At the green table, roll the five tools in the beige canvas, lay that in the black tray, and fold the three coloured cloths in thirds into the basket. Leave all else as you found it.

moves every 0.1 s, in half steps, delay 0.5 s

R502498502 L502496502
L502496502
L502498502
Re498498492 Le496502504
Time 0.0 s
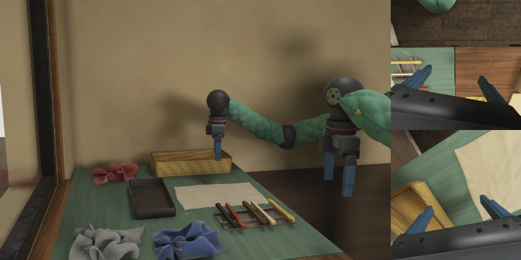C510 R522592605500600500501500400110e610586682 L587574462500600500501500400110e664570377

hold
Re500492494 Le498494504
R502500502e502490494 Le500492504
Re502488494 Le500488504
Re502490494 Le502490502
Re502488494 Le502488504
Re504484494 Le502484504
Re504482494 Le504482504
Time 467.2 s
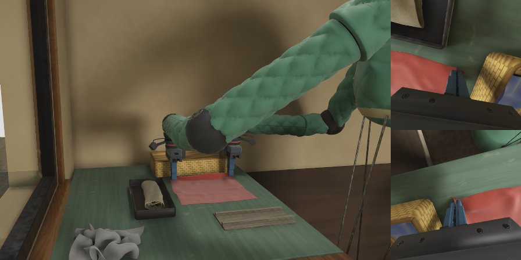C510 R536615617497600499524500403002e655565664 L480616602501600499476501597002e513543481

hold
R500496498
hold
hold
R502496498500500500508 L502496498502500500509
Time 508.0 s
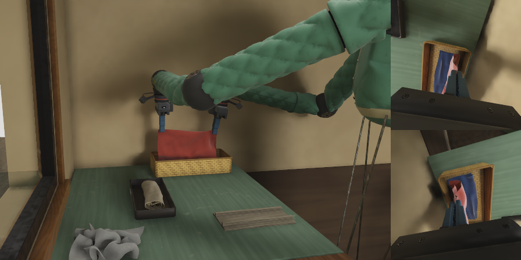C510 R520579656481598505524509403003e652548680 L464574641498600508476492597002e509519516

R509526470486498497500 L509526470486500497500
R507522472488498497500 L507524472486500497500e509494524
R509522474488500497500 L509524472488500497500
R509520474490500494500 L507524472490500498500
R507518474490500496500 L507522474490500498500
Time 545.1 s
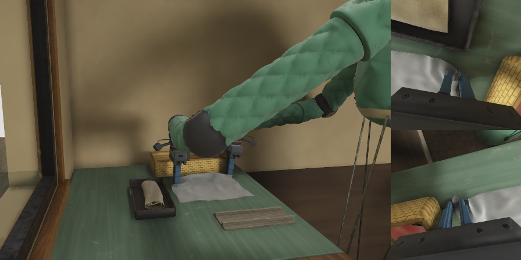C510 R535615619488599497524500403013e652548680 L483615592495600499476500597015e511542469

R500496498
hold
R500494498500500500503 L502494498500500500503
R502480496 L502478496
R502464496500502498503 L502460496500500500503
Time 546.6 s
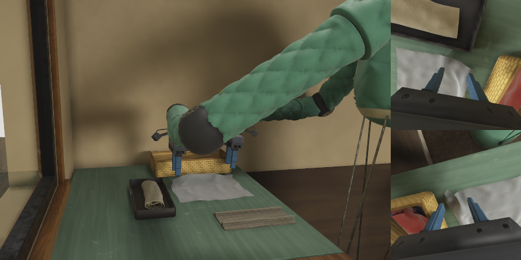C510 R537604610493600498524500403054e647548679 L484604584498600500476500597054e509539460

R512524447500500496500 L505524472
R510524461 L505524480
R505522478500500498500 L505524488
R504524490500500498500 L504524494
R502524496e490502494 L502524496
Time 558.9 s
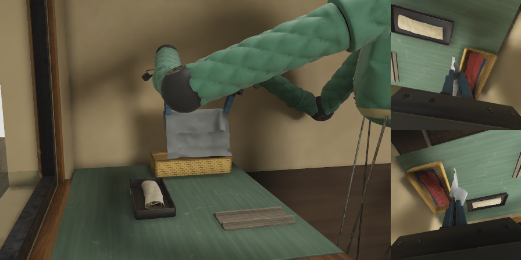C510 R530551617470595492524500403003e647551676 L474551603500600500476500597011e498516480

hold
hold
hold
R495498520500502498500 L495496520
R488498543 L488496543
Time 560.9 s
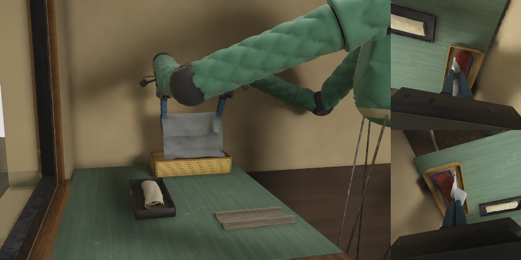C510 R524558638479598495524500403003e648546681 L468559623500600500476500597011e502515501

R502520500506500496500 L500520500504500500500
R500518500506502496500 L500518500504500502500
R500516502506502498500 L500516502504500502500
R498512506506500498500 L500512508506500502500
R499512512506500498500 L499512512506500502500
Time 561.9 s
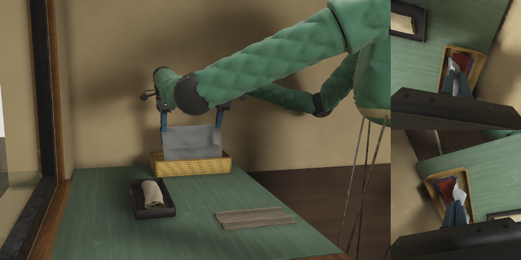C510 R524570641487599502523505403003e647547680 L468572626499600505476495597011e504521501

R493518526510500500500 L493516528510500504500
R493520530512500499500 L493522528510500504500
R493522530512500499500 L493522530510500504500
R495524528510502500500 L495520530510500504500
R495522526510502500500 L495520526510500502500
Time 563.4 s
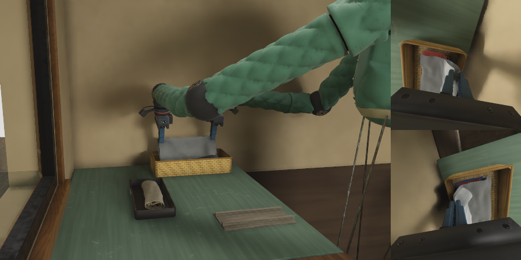C510 R519587661490597522523524406003e646545681 L462588646494597524476476594011e512526514

hold
R500496496
hold
hold
hold
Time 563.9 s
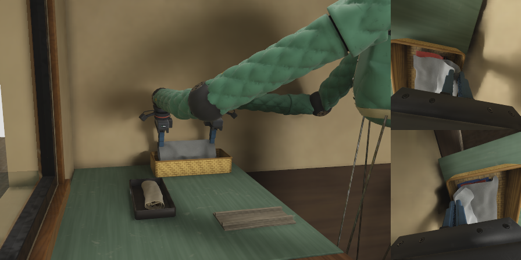C510 R518591663490597524523526406003e646546681 L462591648494597525477474594011e513527516

R500496498
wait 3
R500488500 L500484502502500500500
R500482504502502500500 L500476506504500500500
R500480504 L500474506
R500488500502500500500 L500484502502500500500
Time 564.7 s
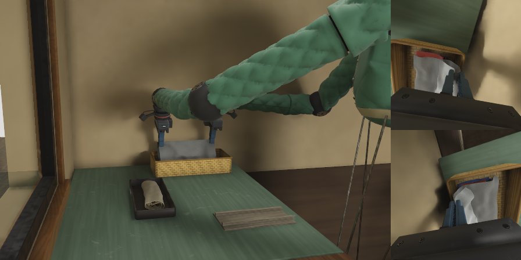C510 R518591663490597524523526406003e646546681 L462591648494597525477474594011e513527516

R500496498 L502494498
R502504496 L502504496
R502508494 L502510492
R504510490502500500500 L504510490502500502500
R505504484 L505506484
R507500476 L507500476
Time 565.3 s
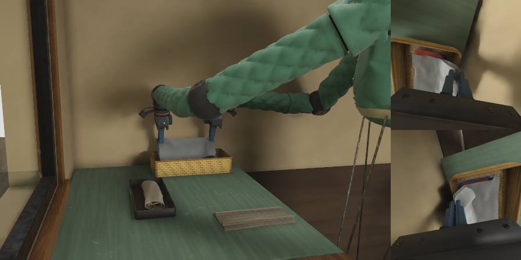C510 R518588664490596525522527406003e645545681 L462587649494596527477473593011e513526516

R507496468502500500500 L509498468502500500500
R508498464504500500500 L510500463504500500500
R508502464 L508504462
R510508463504500500500 L510508463502500500500
R510514465 L510514465502500500500
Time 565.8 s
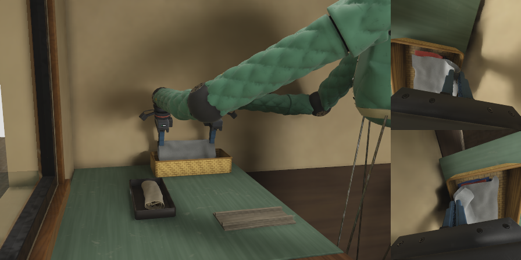C510 R518590662490596526522527406003e645546680 L462590647493596527477472593011e513529512

R511518467504500498500 L509520468e503512480
R509520470 L507524470504500500500e503514484
R505520474502500500500 L507522476
R505522478502500502500 L507526478502500500500
R505524482 L505526482502500502500
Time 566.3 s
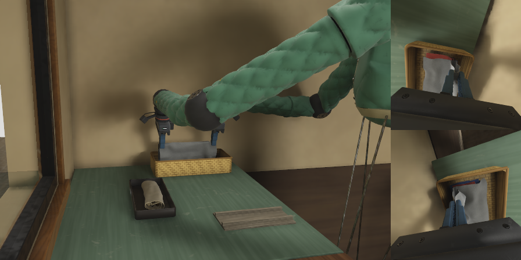C510 R520592653491595529522530407003e645549678 L465592638493595529477470592011e511534501

R505522486502500500500 L505524488
R504518490504500500500 L504518490502500500500
R502516494 L502516492502500500500
R502514494 L502516492
R502512496502502498500 L502514494502502502500
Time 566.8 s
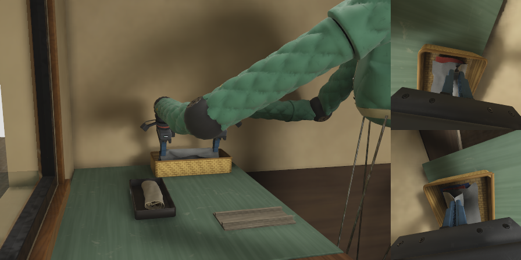C510 R522598646491595530522532408003e645553675 L466599632493595532477468592011e512538494

R502510496 L502512496
R500504496502500498500 L500506496502500500500
hold
hold
R502496498
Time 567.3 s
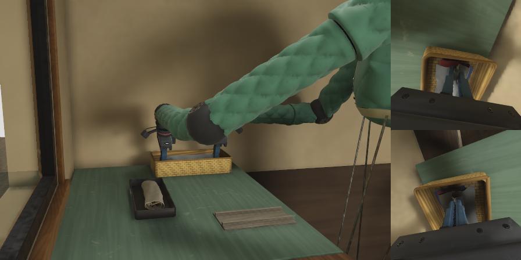C510 R523603645491594532522533408003e645554673 L467605630492594533477466591011e513540493

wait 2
R502496496500500500514 L502496496500500500503
R504496494500500500518 L504496494500500500513
R504496490 L504496492
R504496490502500500505 L504496492500500500506
R502496490 L504494490
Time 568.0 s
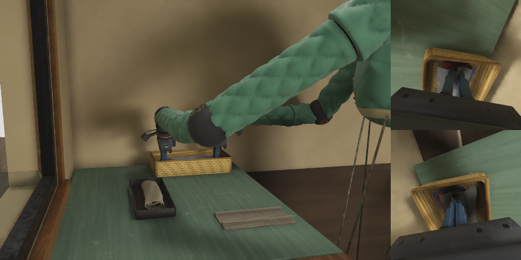C510 R523605645492594533522534409003e644555673 L467606630492594534477465591011e514541492

R503496488500500500500 L504492490
R503486486496500502500 L503484488498500500500
R505472486494500502504 L505472486494500500500
R503458486492500500500 L505458486490500498500
R503452486490498500503 L505450486488500497503
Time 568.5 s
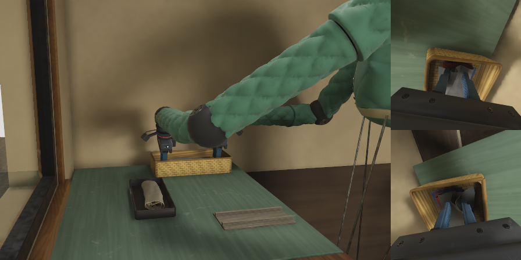C510 R523605643493594533523534409026e644555672 L467606629492594534477465591030e513541491

R502452490488498503500 L501450488488500497500
R504456492486500503503 L502454490486500497506
R502458494484500503500 L502454494486500497500
R502460496482498503504 L504454496484500497504
R502458496482498505500 L502454496484500497500
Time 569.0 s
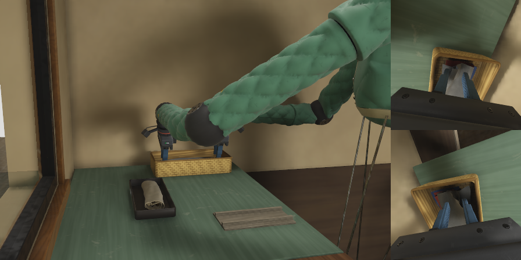C510 R524599640492595529523530407033e645554673 L468600626493595529477470593030e511538490

R502462496482498505500 L502458496484500497500
R502474496488500503500 L502472496490500496500
L502486496496500498500
hold
hold
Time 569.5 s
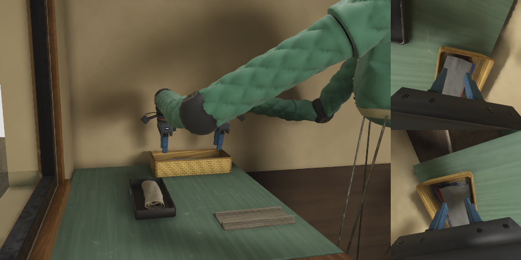C510 R524588639489598515523517404040e647553675 L468589625495599516476483596040e507530495

R505482484496498502511 L507482486498500500510
R513466471490498504521 L513466473494500498521
R516458461490498506500 L516456465494500498500
R518460461490498506524 L518458461494500498512
R520468459492498506500 L520462459494500498500
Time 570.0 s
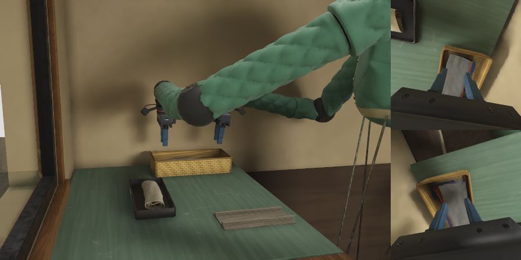C510 R524584639487599508523511403040e648552676 L468584624497599510476490596040e506528497

R520472457494500506508 L520466457494500498508e489488480
R522480455494500506500 L522470455496500498500
R526484455494500506508 L524470451498500498508
R530486453496500506500 L528472449498500498500
R532484451496500506507 L532472445496500498507
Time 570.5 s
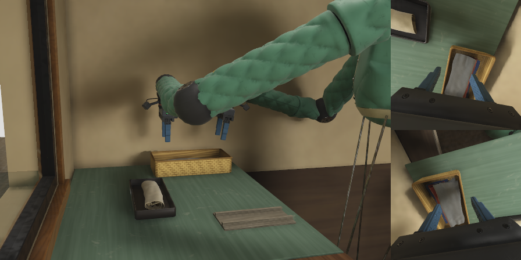C510 R527577631483599501524505403070e651553675 L472576617498600506476494597069e504525490

R534486448496500506500 L534474444
R538488448496500506506 L533476440498500498507
R540490448496498506500 L535478438
R542492446496498506506 L537480436498500498506
R545492442496500508500 L539480430
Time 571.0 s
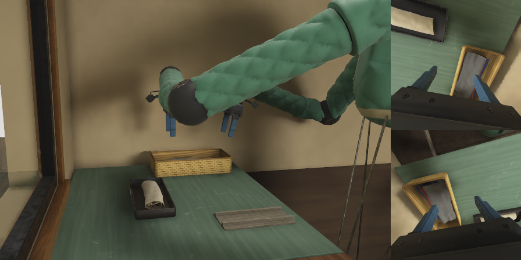C510 R534572620477597496524502403093e656556674 L478569605499600503476497597092e501525478

R547492442498500506505 L543482430498500500504
R549494440498500506500 L545482426
R547496442498500506500 L543486428
R532496463 L526492453
hold
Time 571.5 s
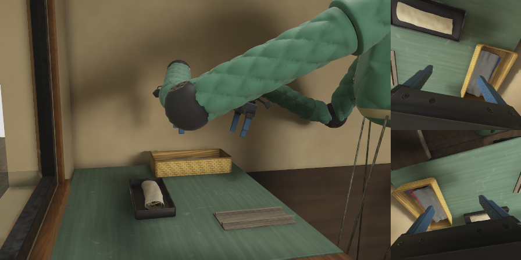C510 R544570606471595493525500403105e662560671 L487564590500600501476499597105e501525463

L502498500
hold
hold
hold
hold
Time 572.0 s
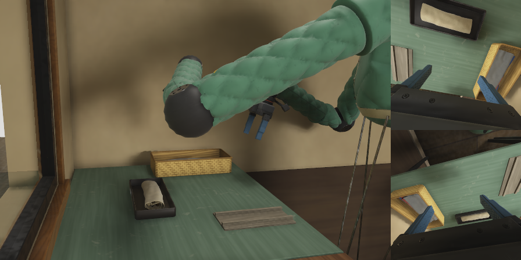C510 R555569594467594492524500403110e667563668 L496561575499600501476499597109e502526451

R504498498 L502496496
hold
R502498498
hold
hold
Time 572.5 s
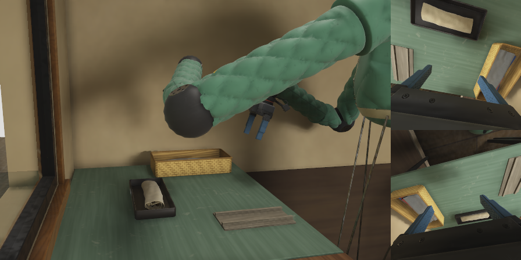C510 R554569595467594492525500403110e667563668 L496561575500600500476500597109e502526451

hold
hold
hold
hold
hold
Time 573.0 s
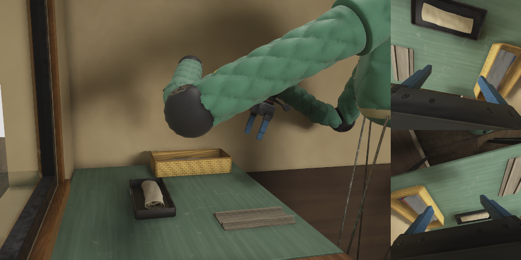C510 R555569594467594492525500403110e667563668 L496561575500600500476500597109e502526451

hold
hold
hold
hold
hold
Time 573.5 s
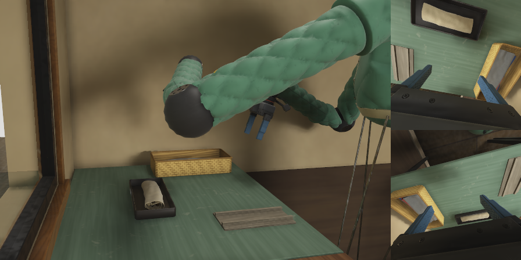C510 R555569594467594492525500403110e667563668 L496561575500600500476500597109e502526451

done
